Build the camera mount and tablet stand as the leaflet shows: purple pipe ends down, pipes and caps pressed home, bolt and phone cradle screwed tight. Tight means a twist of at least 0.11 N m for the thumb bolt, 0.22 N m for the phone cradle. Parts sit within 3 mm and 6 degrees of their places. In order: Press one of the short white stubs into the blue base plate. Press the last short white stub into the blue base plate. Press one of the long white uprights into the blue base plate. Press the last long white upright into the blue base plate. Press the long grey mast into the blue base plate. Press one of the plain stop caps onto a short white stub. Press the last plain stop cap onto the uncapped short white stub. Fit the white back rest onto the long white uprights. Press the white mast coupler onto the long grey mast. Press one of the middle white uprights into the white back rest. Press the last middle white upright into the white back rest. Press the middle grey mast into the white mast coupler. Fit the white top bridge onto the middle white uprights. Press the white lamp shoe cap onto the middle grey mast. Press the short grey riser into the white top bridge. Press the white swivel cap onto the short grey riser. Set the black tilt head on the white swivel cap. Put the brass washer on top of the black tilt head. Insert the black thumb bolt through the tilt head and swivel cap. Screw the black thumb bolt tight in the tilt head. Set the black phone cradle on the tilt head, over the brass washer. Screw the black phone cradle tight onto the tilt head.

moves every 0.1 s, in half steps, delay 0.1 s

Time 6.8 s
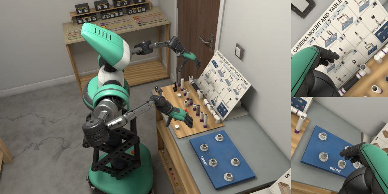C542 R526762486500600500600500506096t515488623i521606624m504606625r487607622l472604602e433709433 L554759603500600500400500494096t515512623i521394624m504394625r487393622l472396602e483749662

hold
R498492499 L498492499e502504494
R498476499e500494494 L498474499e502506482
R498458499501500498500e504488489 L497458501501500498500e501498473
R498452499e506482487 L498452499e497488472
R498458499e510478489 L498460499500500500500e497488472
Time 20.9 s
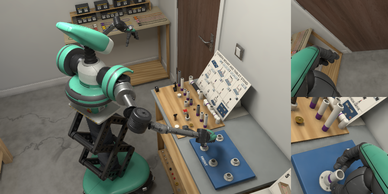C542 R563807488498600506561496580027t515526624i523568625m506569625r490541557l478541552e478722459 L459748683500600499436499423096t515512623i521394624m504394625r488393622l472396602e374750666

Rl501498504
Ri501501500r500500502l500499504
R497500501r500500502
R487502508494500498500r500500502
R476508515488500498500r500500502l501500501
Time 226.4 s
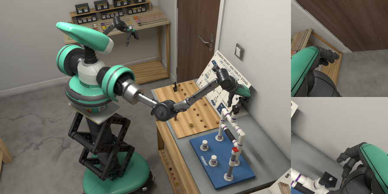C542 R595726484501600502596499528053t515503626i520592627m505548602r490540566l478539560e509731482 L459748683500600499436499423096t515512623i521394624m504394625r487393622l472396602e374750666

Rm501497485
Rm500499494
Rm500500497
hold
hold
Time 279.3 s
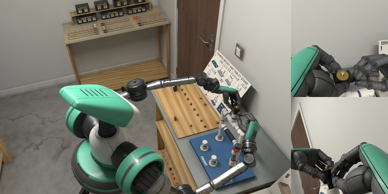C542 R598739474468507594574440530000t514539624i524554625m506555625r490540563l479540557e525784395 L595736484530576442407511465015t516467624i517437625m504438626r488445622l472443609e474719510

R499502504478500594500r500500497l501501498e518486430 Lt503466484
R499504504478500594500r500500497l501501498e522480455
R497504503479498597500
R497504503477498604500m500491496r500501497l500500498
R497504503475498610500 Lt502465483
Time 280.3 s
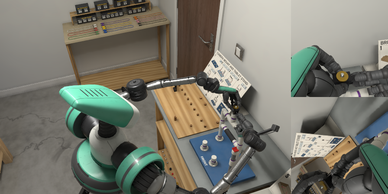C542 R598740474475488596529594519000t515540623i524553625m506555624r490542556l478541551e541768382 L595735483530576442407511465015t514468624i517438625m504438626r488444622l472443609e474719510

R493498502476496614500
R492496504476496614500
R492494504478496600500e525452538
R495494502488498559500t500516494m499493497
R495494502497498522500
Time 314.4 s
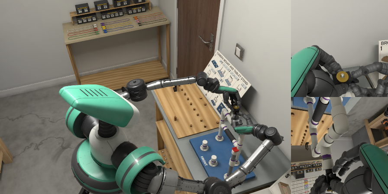C542 R597740475485490598437578499017t516530624i524561625m506562625r490540559l478541553e552747383 L595735483530576442407511465015t514469624i518439625m504439625r487445621l472443609e474719510

Rr500500503
R501500498i500501500r500500502l500500503
R503500492501500496500r500500502
R505500480501500492500r500500502l500500502
R507500473505500474500r500500502
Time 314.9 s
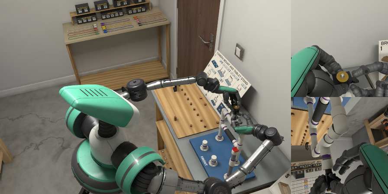C542 R597740475485490598438578499019t515530624i524563625m506563625r490540564l478539558e552747382 L595735483530576442407511465015t514469624i518439625m504439625r487446621l472443609e474719510

R507500479513500437500r500500502 Li502523490r500499500
R506500489522500404500
R503500497526500388500
R503498499524502386500 Lm500512494r500500499
R504498501524502386500e468520434
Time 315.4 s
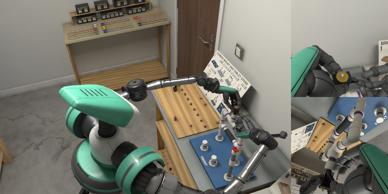C542 R598740470478487597494599512019t515530624i524563625m506563625r490540566l478539559e549751370 L595735483530576442407511465015t514469624i517439625m504439625r487445621l472443609e474719510

R504498501526500388500
R502498501526500388500 Lt502465484m502511495r500499501
R502496501526502388500
R503496499526502393500
R504496499525502397500 Lr500501500
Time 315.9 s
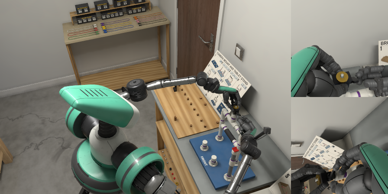C542 R598740471467494594578554531019t515530624i524563625m506563625r490540566l478539559e540759358 L595735483530576442407511465015t514469624i516439625m503439625r487445621l472443609e474719510

R504498499523502402500e451594563
R504500499521504408500e445600599
R503502497522502410500e443592635
R503502499522502406500e455564649
R499502502522500400500
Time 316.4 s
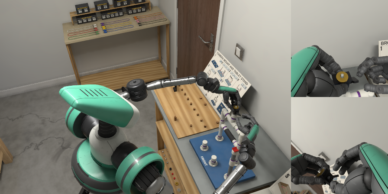C542 R599739470467504594589469533019t515530624i524563625m506563625r490540566l478539559e528781376 L595735483530576442407511465015t514469624i516439625m503439625r487446621l472443609e474719510

R499500504524500394500
R497498501522500406500
R498498499513500445500
R500500500505500480500
hold
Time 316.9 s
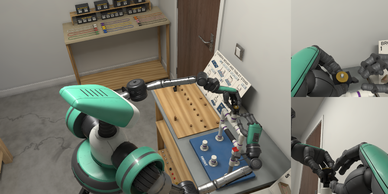C542 R598739470473511596540411521019t515530624i524563625m506563625r490540566l478539559e527781398 L595735483530576442407511465015t514469624i516439625m503439625r487446621l472443609e474719510

hold
R498500518492500529500t500503500i500497500m500496500
R495500532488500553500t500504500m500495500
R495500528491500544500i500497500
R497500514t500503500i500497500m500495500
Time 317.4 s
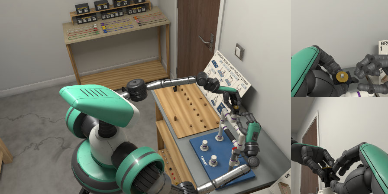C542 R598739474471510595554420525014t515532624i524561625m506560625r490540566l478539559e526783397 L595735483530576442407511465015t514469624i516439625m503439625r487446621l472443609e474719510

R501500504498500506500t500503500i500497500m500495500
R501502503497500509500t500503500i500497500m500495500
R502500501491500537500t500503501i500496501m500501500e501502454
R499500502484500571500t500503500e516490393
R499502502482498589500t500504500i500495500e530468364
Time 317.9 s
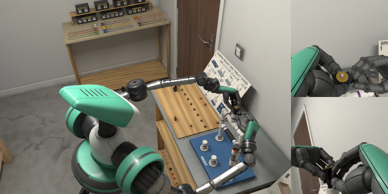C542 R598739475469508595568432528005t515536624i524557625m506556626r490540566l478539559e525784393 L595735483530576442407511465015t514469624i516439625m503439625r487446621l472443609e474719510

R497504501482500589500t500505500i500495500
R499504502481500586500t500501500i500498499m500498499
R499504504480498588500t500506498i498495498m500494498r500500499l501500499
R499504504478498594500t501512495i497492496m499490496r500500497l501500497
R497506503476498600500t502517493i498493496m499489495
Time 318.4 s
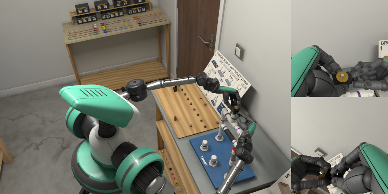C542 R598739475466499594594504534003t515538625i524552626m507559626r490540566l478539559e535771366 L595735483530576442407511465015t514469624i517439625m503439625r487446621l472443609e474719510

R497506503476498608500t503517493r500500497 Lm501510496
R497506503472498617500m499491496r500500497l501500498
R497504503471498621500t501515494i497490496m499492497l501501498
R496504501471498621500m499493497r500500497l500500498
R496504501473498622500r500500497l500500498
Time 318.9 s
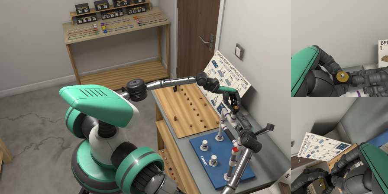C542 R598740475472489595546586523000t517540624i524555626m506556625r490540561l479540555e545756366 L595735483530576442407511465015t514469624i517439625m504439625r487446621l472443609e474719510

R495502502473498622500
R495500502474498620500m500495498r500501498l500501498e528466567
R496498501475498610500
R496498501485498569500
Rt499516494r500501499l500501499
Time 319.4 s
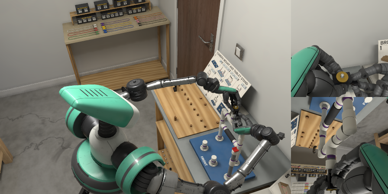C542 R597740475486491599441580499001t516539624i523554626m506555624r490540558l479541552e552747383 L595735483530576442407510466015t513469624i517439625m504438625r487446621l472443609e474719510

hold
hold
Rm500496498r499501499 Lt505465484m500511495r500501499
Rt500509497i499495498m500498499r500501500
Rt501500500i500501500m500499500r500499500
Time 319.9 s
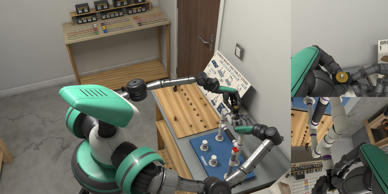C542 R597740475486491599437578498001t516539624i523553626m506555624r490541557l478542551e552747383 L595735483530576442407510466015t512469624i517439625m503438625r487446621l472443609e474719510

Rt500499500m500501500r500499500 Lt504465484r500498501
Rt499499500i500502500m500502500
Rt499499499i500503500m500503500 Lt503465485r500500501
Rt499499499i500503500m500504500
Rt499495499i500509500m500507500r500500502l501498502
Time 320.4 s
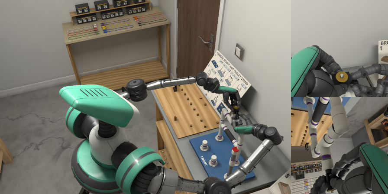C542 R596740475485491598437578498007t516534625i523555626m506557624r490541557l478542551e552748383 L595735483530576442407511465015t513468624i516439625m502438625r487446621l472443609e474719510

Rt499494500m500505501r500499506l501497503
Rt499496500i500505500l500498505
Rt499499501l500499504
R503500499t500501500r500500502
Ri501500500r500500502l501500502
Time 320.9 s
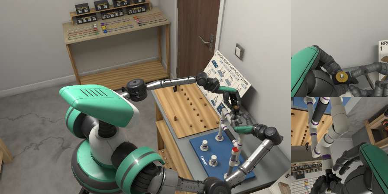C542 R597740475485490598438578498019t515529625i523563626m506563625r490540563l478539557e552748383 L595735483530576442407511465015t513468624i516439625m502438625r487446621l472443609e474719510

R503500491501500496500r500500502
R506500477503500492500r500500502l500500502
R507500473507500467500
R507502481517500427500
R504502493522500400500
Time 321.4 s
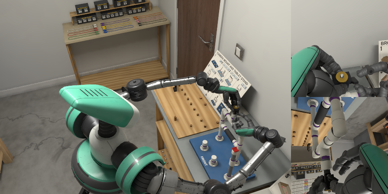C542 R598740471484489598451587502018t515530624i524563626m506563625r490540565l479539559e551749376 L595735483530576442407511465015t513468624i516439625m502438625r487446621l472443609e474719510

R503500499524500388500
R504498501524502386500e469518430 Lt504465484r500500499
R504498501526502386500
R503498499526500388500
R503498499524500388500 Lr500498501
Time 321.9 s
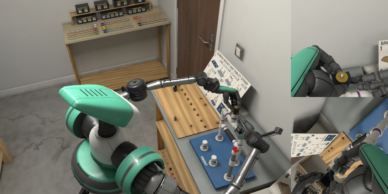C542 R598740471472489595546586524018t515530624i524563626m506563625r490540565l478539559e543755361 L595735483530576442407511465015t513468624i516439625m502438625r487447620l472443609e474719510

R504496501525502390500
R502496501526502393500
R503498499524502398500 Lr500501500
R504500499522504404500e453588562
R504500499521502408500e446598606
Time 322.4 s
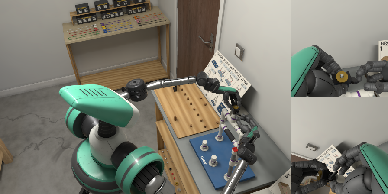C542 R598739471465498594593515534018t515530624i524563626m506563625r490540565l478539559e535767361 L595735483530576442407511465015t513468624i516439625m502438625r487446621l472443609e474719510

R503502499520502410500e447586636
R502500501521500408500e457556648
R499502502522500404500
R497500503523500396500
R497500501520500410500
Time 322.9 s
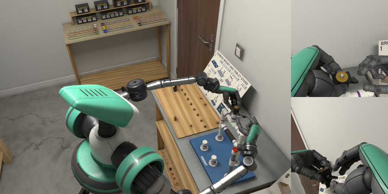C542 R598739470469508595571436529018t515530624i524563626m506563625r490540565l478539559e525784391 L595735483530576442407511465015t513468624i516439625m502438625r487446621l472443609e474719510

R499498502514500448500
hold
hold
hold
R499500516495500521500t500505500i500494500m500495500
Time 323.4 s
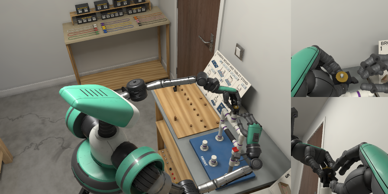C542 R598739471473510596539410520018t515530624i524563626m506563625r490540565l478539559e527781399 L595735483530576442407511465015t513468624i516439625m502438625r487446621l472443609e474719510

R495500532491500537500
R494502530491500531500i500493500m500495500
R497500514495500513500t500504500i500493500m500495500
R501502504499500504500t500504500i499493500m500495500
R501502503499500510500t500504500i499499499m500500499
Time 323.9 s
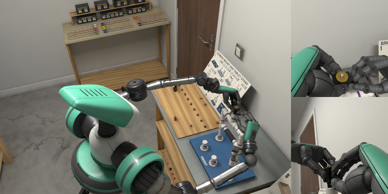C542 R597739475471510595555420525007t515535624i525556626m506557626r490540565l478539559e525783398 L595735483530576442407511465015t513468624i516439625m502438625r487446621l472443609e474719510

R501502503492500542500t500504500
R501504503482498576500t500506498i499492497m500495498
R500502500479500592500t502519492i497484495m499486495r500501498l500501498e498506432
R500502500481500593500t504531483i495478491m499479490r500500497l501501497
R499504502481500593500t505535480i493478490m499479488r500500497
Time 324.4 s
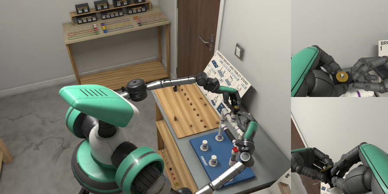C542 R597739475467505594587462532000t515539624i525553626m506555626r490540564l478539558e525784386 L595735483530576442407511465015t513468624i516439625m502438625r487446621l472443609e474719510

R499504504480498595500r500500497l501501498
R499504502479498598500m500481489r500500497l500500498
R497504503478498602500l500500498
R495504502474498605500r500500497l500500498
R495504502476498608500
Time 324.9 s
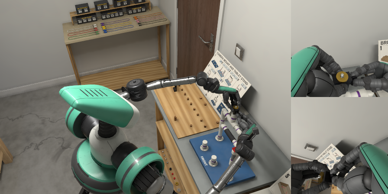C542 R598740475468493595583547531000t515540624i525552626m505555625r490540560l479540554e534775378 L595735483530576442407511465015t513469624i516439625m502438625r487447620l472443609e474719510

R495502502478498602500r500501497l500501498
R495502502480496590500
R495500502482496578500t507536480i494483492l500501498
R495500502485496569500r499501499
R493500502488496559500
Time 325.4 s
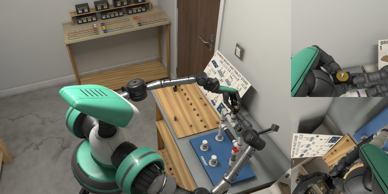C542 R598740475476488596528594519000t512538624i524549625m506556626r490541557l478541552e542767382 L595735483530576442407510465015t514468624i516439625m502438625r487447620l472443609e474719510

R493500502489496549500t510537479i496486493m499478487r500502499l500501499
R493500502492498535500
R493498502498498518500t513538479i497489494
hold
R495498502501496503500t515538479m498476487
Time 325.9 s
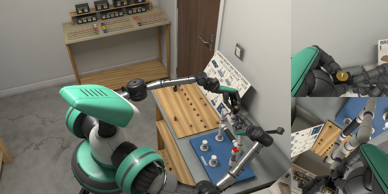C542 R598740475480488597493599510000t509538623i521546624m507558626r490543556l478542550e546762386 L595735483530576442407510466015t514468624i516439625m502438625r487447620l472443609e474719510

Ri497493496m498476486
hold
R493498502504498495500t509523491i498496498m499486493
R495498502507498481500t501502500i500499500m500498500
R495498502509498469500t500499500i501500500m500501500
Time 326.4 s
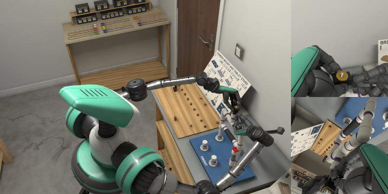C542 R598740475479488597496599511000t510538624i523546624m508558626r490543556l478542550e545763386 L595735483530576442407510466015t514468624i516439625m502438625r487447620l472443609e474719510

R497498503508498465500t499499499i501500499m499501500
R497498503508498465500t500499499i501501499m500502500
R497498501509498467500t500498500i500502500m500502500
R498498499508500471500t502493500i501512500m500507499r500498502l500499501
R499498497507500475500t504489501i501521501m499511499r500498506l501498505
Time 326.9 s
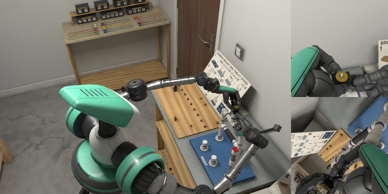C542 R597740476475488596522596517005t509535623i525549624m507561626r490543556l478542550e543766383 L595735483530576442407511465015t513468624i516439625m502438625r487446621l472443609e474719510

R501498490504500482500t504491501i499522500m499508500r500500505l500498504
R506498477t503495501i498512501m499503500r500499503l501498505
R507500473t502498500i498502501r500500502l500500503
Rl500500503
Rr500500502l500500502
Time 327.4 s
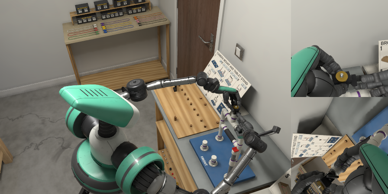C542 R598740471474489596534592520031t514525624i524570625m506570625r491541562l478540557e541768379 L595735483530576442407511465015t513468624i516438625m502438625r487447620l472443609e474719510

Rr499500502
Rl501500501
R502500494499500508500r500500502l501500501 Lt502480494i503515495m501506498
R502500482495500526500 L502502501t500498500i500501500m500501500
R493486470490498537500 L502500501t500501500i499499500m500499500r500499500l500499500
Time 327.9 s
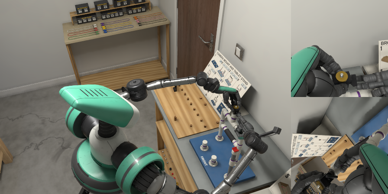C542 R598740471474488596533592520030t514524624i524569626m506570625r490541564l479539559e541768379 L595735483530576442407511465015t513468624i517438625m502438625r487447621l472443609e474719510

R473460463486496533500r500499501 L500498500t499501500i499498500m500498500r500498500l500498500
R454440461486496527500 Lt499501499i499498499m500498499r500497500l500497500
R443432462488494523500 Lt499502500i499498500m500497500r500497500l500497500
R445436464487494519500 L497496501t500508499i501492500m500493500r500488501l501491500
R455448472490494516500 L499494504t501512500i503488500m501488500r500482501l500486501
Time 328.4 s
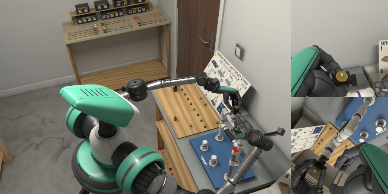C542 R589729461475492596504599509030t514524624i524569626m506570625r490540566l479539559e546760376 L595735483530576442407511465023t513472624i516435625m502434625r487443621l472439609e474719510

R470464481494496511500e510476484 L494482513t502515500i503484500m501485500r500479501l500480500
R486482491 L486464527t501513500i503486500m501486500r500485500l499481500
L477442543i502492500m501492500r500488500l500488499
L471428553i502497500
L463422564t501502500e476462526
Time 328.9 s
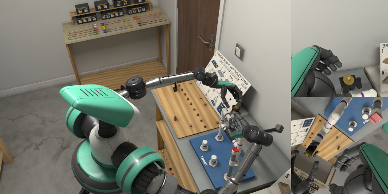C542 R584722457473494596498600506030t514524624i524569626m506570625r490540566l479539559e547757373 L592729489530576443407511465058t514489624i520416625m503416625r487419622l472415609e472716512

L456428567503498503500l500499500e469460529
L443446567506496506500e458466543
L427476564511492510500e444482559
L418508561516490514500e433494566
L414526553518488515500e427498564
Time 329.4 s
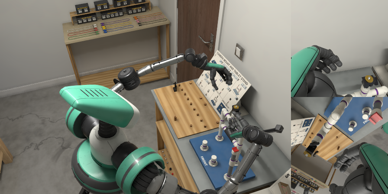C542 R584723457473494596498600506030t514524624i524569626m506570625r490540566l479539559e547757374 L579714505529580447408509462061t515491624i521416625m504416625r487415622l472413609e463709523

L414544547519488517500e431500554
L417550543519488517500e429502547
L417546543521488518500e429498539
L415552543521488518500e433500534
L417546543519488517500e435498528
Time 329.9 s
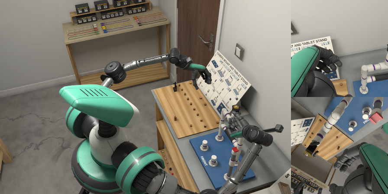C542 R584723458473494596498600506030t514524624i524569626m506570625r490540566l479539559e547757374 L555726520522592467412503452061t515491624i521416625m504416625r487415622l472413609e440708538

L417548543519488517500e437500525
L415550543521488518500e440500520
L415550543521488518500
L417550543519488517500
L419550544519486517500
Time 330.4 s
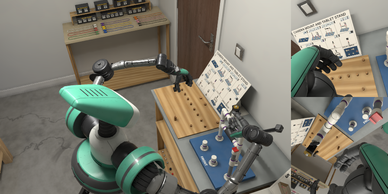C542 R584722458473494596498600506030t514524624i524569626m506570625r490540566l479539559e547757374 L535737531512598484418501443061t515491624i521416625m504416625r487415622l472413609e427709543

L425546540518488517500
L438538534516490516500
L456526523511494510500
L480512510
L495504502501500503500
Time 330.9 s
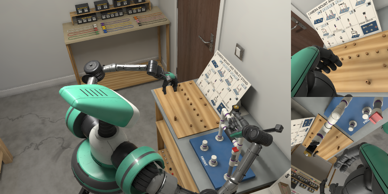C542 R584722458473494596498600506030t514524624i524569626m506570625r490540566l479539559e547757374 L517748541501600499424500436061t515491624i521416625m504416625r487415622l472413609e414711545

L500500500
hold
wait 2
R498498499
R498498499
R498498499
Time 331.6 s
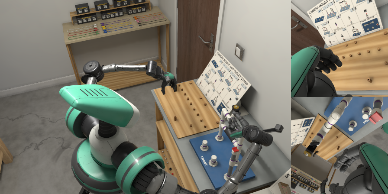C542 R584722458473494596498600506030t514524624i524569626m506570625r490540566l479539559e547757373 L517748541500600499423499436061t515491624i521416625m504416625r487415622l472413609e414711545

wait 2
B501501501
B504505504
B509511508
B514518512
R499500510498500499500 B519525516
